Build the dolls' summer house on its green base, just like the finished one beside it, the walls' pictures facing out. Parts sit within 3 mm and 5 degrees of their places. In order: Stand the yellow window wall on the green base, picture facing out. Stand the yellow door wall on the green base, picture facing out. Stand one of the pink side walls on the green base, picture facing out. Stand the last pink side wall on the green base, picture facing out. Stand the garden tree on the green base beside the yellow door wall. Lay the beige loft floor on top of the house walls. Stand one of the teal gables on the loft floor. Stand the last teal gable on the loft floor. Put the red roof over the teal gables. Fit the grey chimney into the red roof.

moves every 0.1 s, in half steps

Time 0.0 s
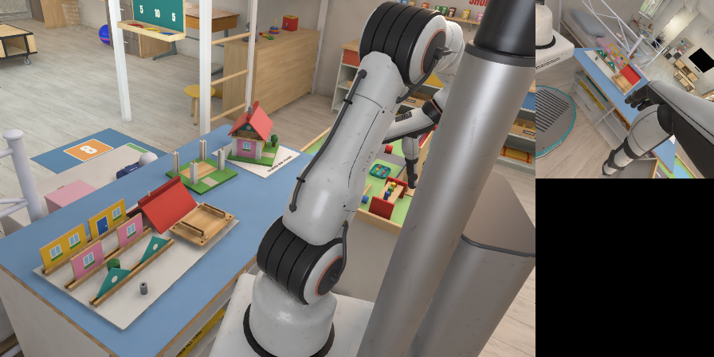C533 R584632464500600500402500522136t521485675i530648677m506649678r482650673l460647646e549534392

R498498498
B505498500
B517493500
B530488500
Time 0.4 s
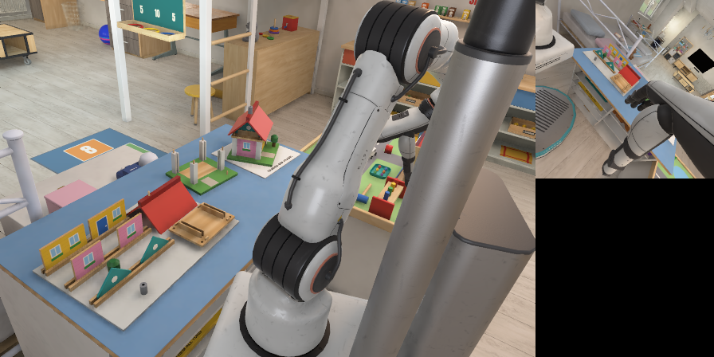C533 R581632466500600500402500522136t521484675i530648677m506649678r482650673l460647646e547534394

B536486500
B530489500
R500500498 B515494500
hold
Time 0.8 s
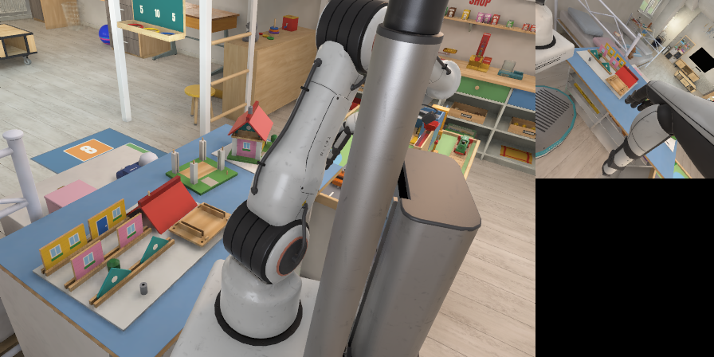C533 R570632473501600500402501521136t521484675i530649677m506649678r482650673l460647646e536534401

hold
hold
hold
hold
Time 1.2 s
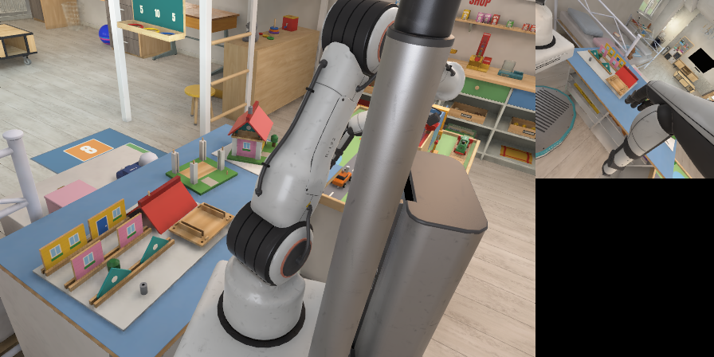C533 R571632472500600500402500522136t521484675i530649677m506649678r482650673l460647646e536534401

hold
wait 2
Rr500499500
Ri501500500m501500500r500478502l501493503
Ri503500500m502500500r501439488l503462509
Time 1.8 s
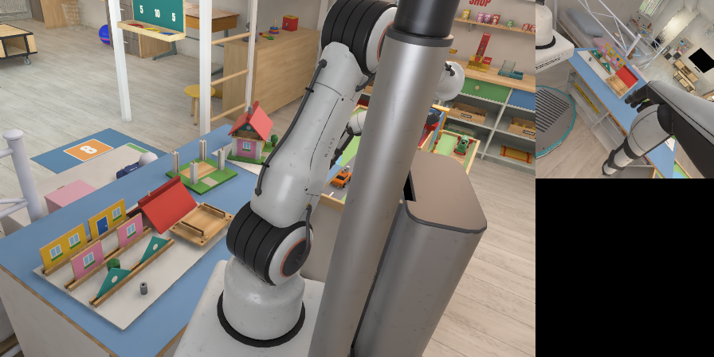C533 R571632472500600500402500522136t521485675i531648677m506649678r482633674l461640649e536534401

Ri503500500m503500500r503415448l509420487
Rr503438426l509420447
Rr502476446l505456436
Rr501497479l501492461
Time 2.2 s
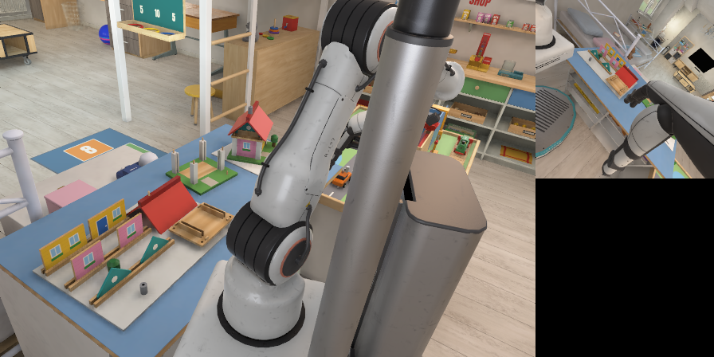C533 R571632472500600500402500522136t521484675i533648677m509649678r485556601l469553594e536534401

Rl501501488
Rt500501500i501496501m500498500r500501494l501502493
R490500502500504500500t500507501i501490501m500493500
R482502508500510500500t500512501i500486501m500488500r500501496
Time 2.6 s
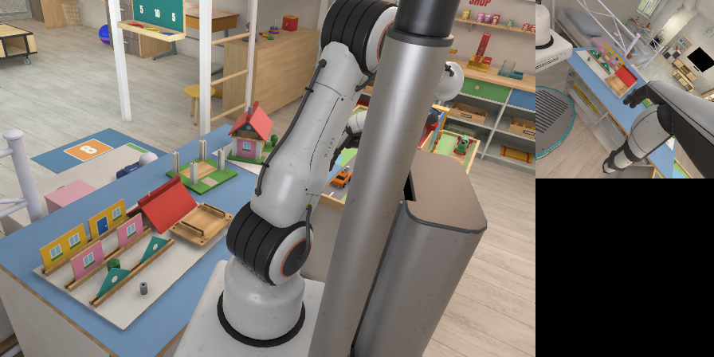C533 R570632473500600500403500524131t522489676i534640678m509644678r486557595l470556585e536534401

R468506518500520500500t500515501i500489500m500488500
R454510526500528500500t500513500i500489500m500488500
R446512529500534498500t500512500i500490500m500488500
R440512529502536498500t500513500i500489500m500488500
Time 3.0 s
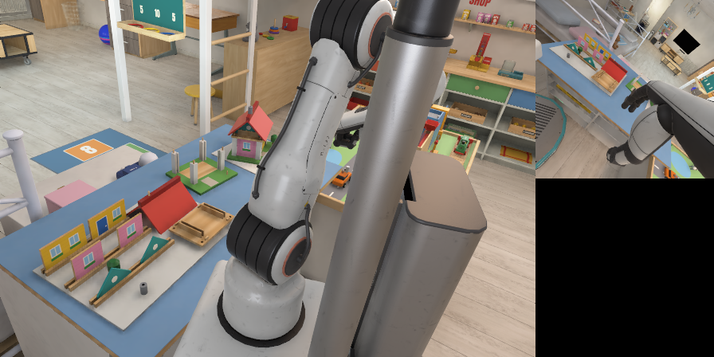C533 R561635479500600498410501544097t522507677i534625678m509627678r486557594l470556584e531532398

R438512529504538500500t500513500i500490500m500488500
R434514529504538500500t500511500i500489500m500488500
R434512527502536500500t500510500i500489500m500488500
R432512525502538498500t500509500i500488500m500488500
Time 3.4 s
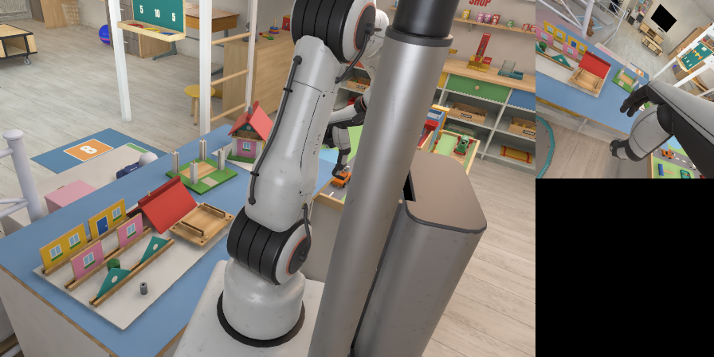C533 R547638486500600498426501567068t522522677i534610678m509611678r486557594l470556584e523529393

R432512523504538498500t500509500i500488500m500488500
R430514521504538500500t500509500i500487500m500488500
R428514519504538500500t500509500i500487500m500488500
R426512517504538500500t500510500i500493500m500494500
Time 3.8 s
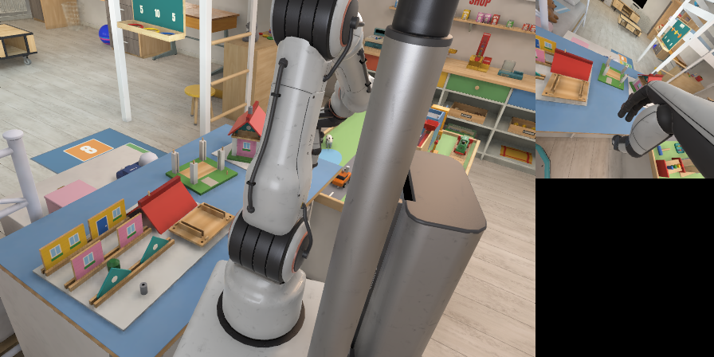C533 R534641490500600498445501584043t522532677i534595679m509597678r486557594l470556584e516526386

R426512515504536498500t500510500i500496500m500495500
R426512515502536498500t500505499i500495499m500496499r500500499
R430512511502536500500t500499500i500499500m500499500
R434512509504532500500t500501500i500499500m500499500
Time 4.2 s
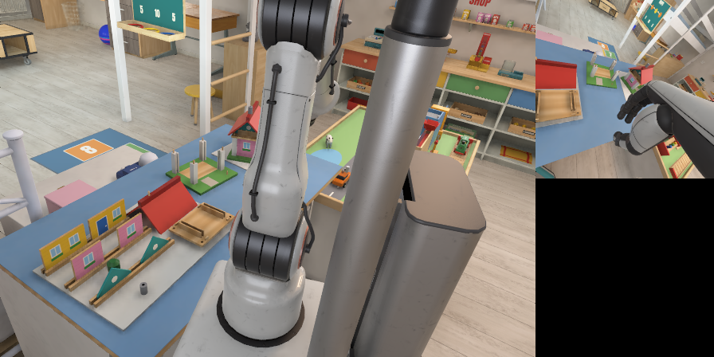C533 R519644494500600498470501595030t522539676i534589678m509592678r486557594l470556584e511525380

R440510507504528498500t500499500i500502500
R448506505502524498500t500502500i500500499
R456506504502520500500t500511497i499495498m500495498r500501498l500500498
R460506504502518502500t500502500i500499500m500499500r500501500l500500501
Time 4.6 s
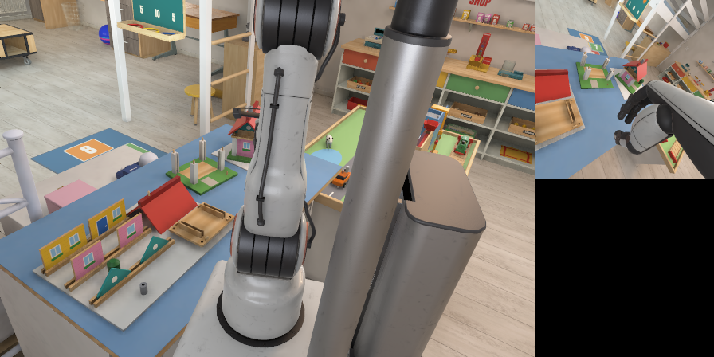C533 R508647495501600499489501599025t522543676i533589677m509590677r486557593l470556584e509525378

R464504504502516500500t500507499i500497500m500497499r500501498l500500499
R466504502500514500500t500496502i501504501m500502501r500500501l500500501
R466504500500514502500
R466504500500514502500
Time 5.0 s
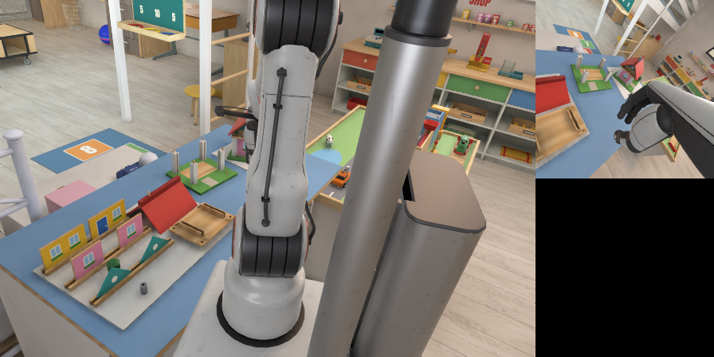C533 R500648496500600500502500600027t522543677i534591678m509591678r486557593l469556584e509525378

R466506498500516500500
R464508500500518500500
R462508500500518500500
R454508498500520500500
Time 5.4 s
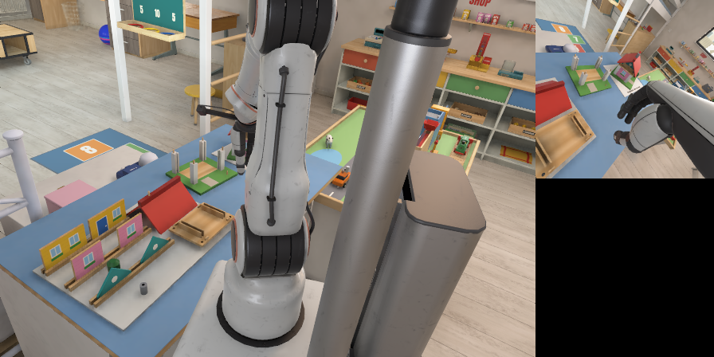C533 R492650496500600499515501599027t522542677i534591678m509591678r486557593l469556584e508525380

R444508497500526500500
R436510497500530500500
R428512495500534500500
R424514491500536498500
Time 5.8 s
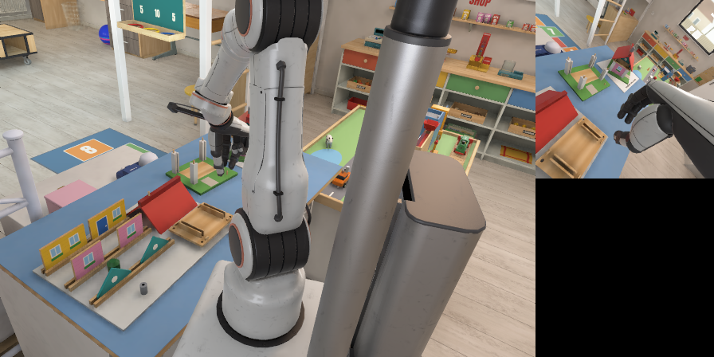C533 R477652496500600500538500592027t522542677i534591678m509591678r486557593l469556584e504526386

R420514489500536498500
R420516485500536500500
R420516483500536502500
R420516481498536502500
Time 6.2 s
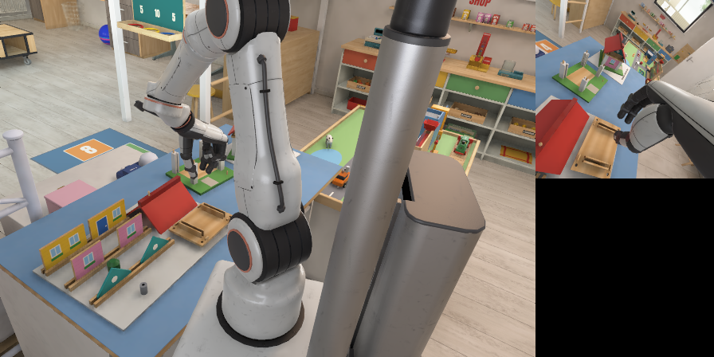C533 R462655493500600501560499580027t522542677i534591678m509591678r486557594l469556584e493529395

R420514479498536500500
R420516477498536500500
R418516473498536502500
R420516471498536502500
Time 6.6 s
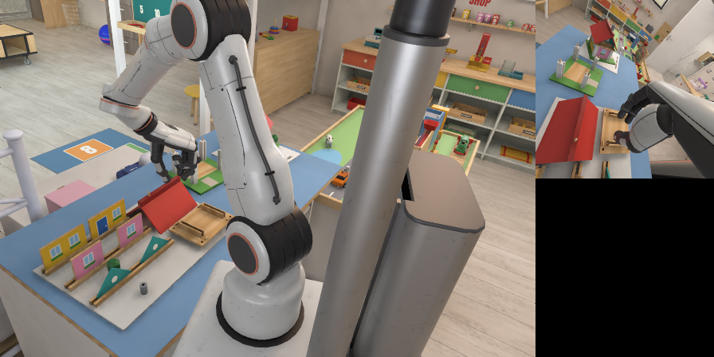C533 R444658488500600501579499561028t522542677i534591678m509591678r486557594l469556584e480535403

R422514469498538500500
R422516465498538500500
R422516465498536502500
R422516461498536502500
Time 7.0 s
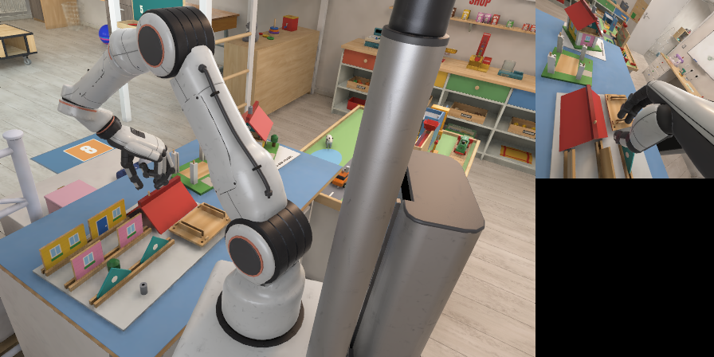C533 R424662480501600501595499532028t522542677i534591678m509591678r486557594l469556584e466545408

R424514459498536502500
R426514457498536504500
R428514457500536504500
R430514453500536502500
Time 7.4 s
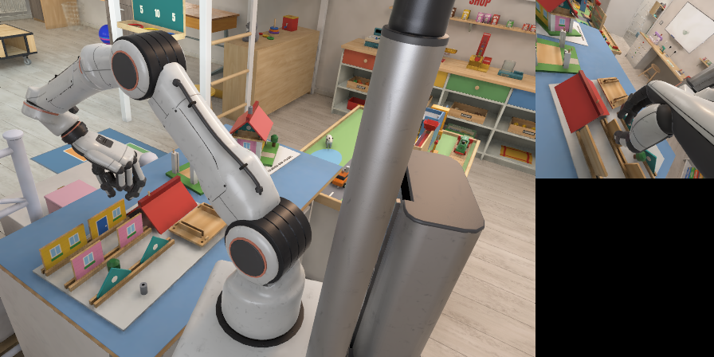C533 R408665471501600501600499505028t522542677i534591678m509591678r486557594l469556584e453556411

R430514451498536502500
R431514447498536504500
R433514447498536504500
R433514443498536504500
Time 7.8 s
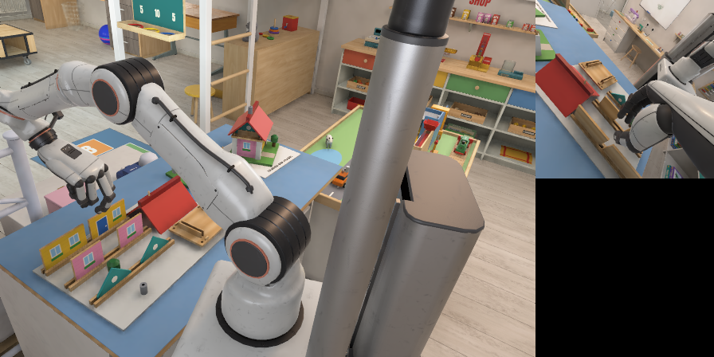C533 R392669459501600501597499477028t522542677i534591678m509591678r486557594l469556584e443568412

R433516441498536504500
R441516445498534502500
R448516451498530504500
R462516466498522504500
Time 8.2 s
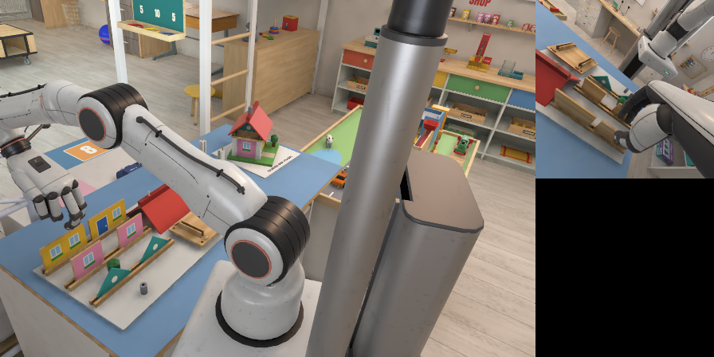C533 R380672447501600501589499454028t522542677i534591678m509591678r486557594l469556584e436581412

R480512482498512504500
R494508494498506504500
hold
R502498502
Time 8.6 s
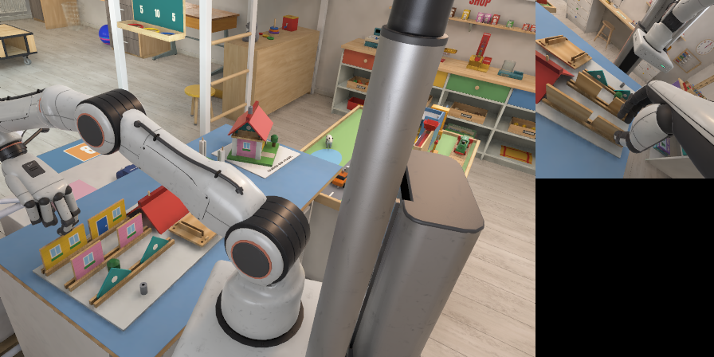C533 R378674445500600500587500450028t522542677i534591678m509591678r486557594l469556584e435584412

hold
hold
hold
hold
R504496500
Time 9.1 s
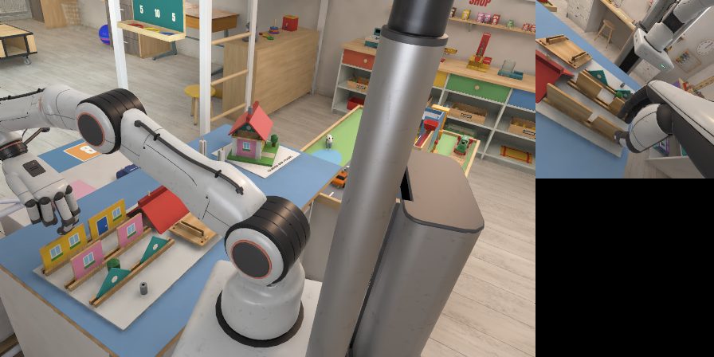C533 R378674445500600499587500450028t522542677i534591678m509591678r486557594l469556584e435583412

hold
hold
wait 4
R502504498
R502512496502500500500
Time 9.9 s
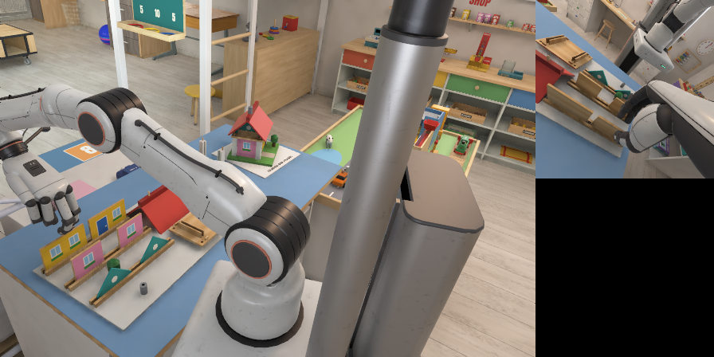C533 R378674446500600500587500450028t522542677i534591678m509591678r486557594l469556584e435583412

R502522494
R502532494
R504538496
R502540498
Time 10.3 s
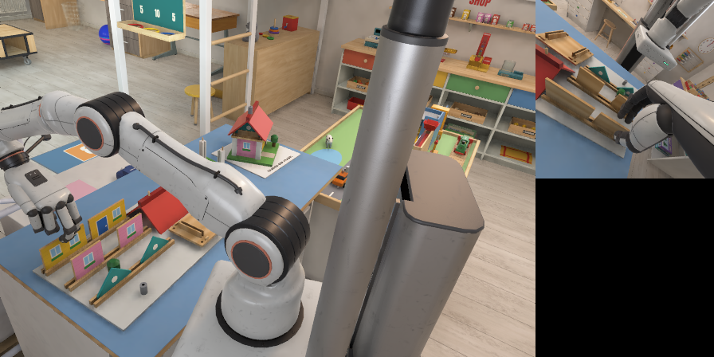C533 R378681445500600500587500450028t522542677i534591678m509591678r486557594l469556584e434586412

R502534498
R502526498
R502514500
R502506500
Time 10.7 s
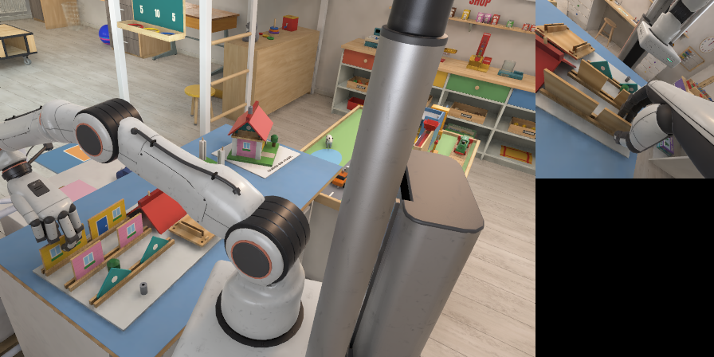C533 R378687445500600500587500450028t522542677i534591678m509591678r486557594l469556584e433589412

R502502500
hold
hold
hold
Rt501513499i497494499m498491497
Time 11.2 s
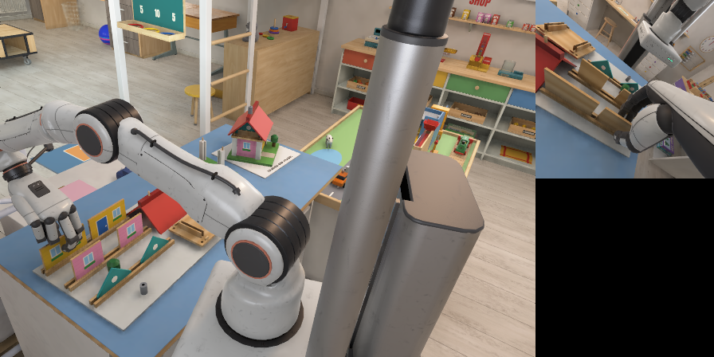C533 R378688445500600500587500450028t522542677i534591678m509591678r486557594l469556584e433589412

hold
Rt501513498i497494499m498492497
Rt502512498i499493499m499492498
Rt501509498i499493499m500493498
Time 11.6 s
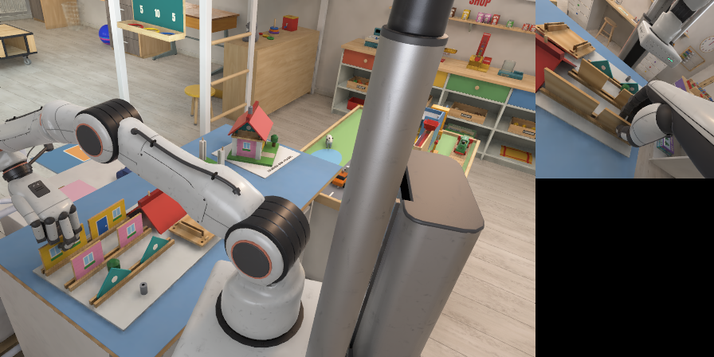C533 R378688445500600500587500450004t523557676i531583677m506581675r486557594l469556584e433589412

Rt501513497i499493498m500493498
Rt502518494i499492497m500492497
Rt502521493i499491497m500491496
Rt502523491i500490496m500490495
